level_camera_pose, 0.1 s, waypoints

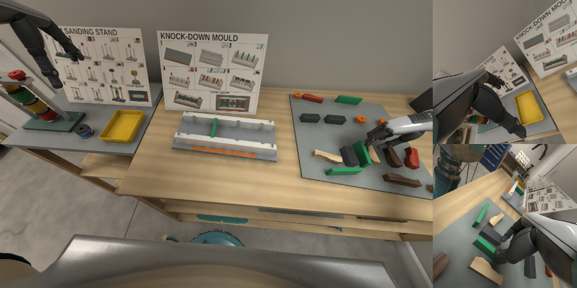R 517 387 264, 1 100 1, -97 1 25, 11, tips 15 29 124, 15 66 125, 7 43 74. L -337 170 328, 0 100 0, 18 0 -98, 96, tips 15 12 123, 21 -106 124, 4 -106 125. Base. Camera 1292, 0 82 57, 100 0 0
R629597316501600501403501525011t500500500i500500500m500500500 L416542332500600500518500402096t500500500i500500500m500500500 B500500500

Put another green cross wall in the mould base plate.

R630606316501600501403501525009i500499500m500500499 L416543332500600500518500402096
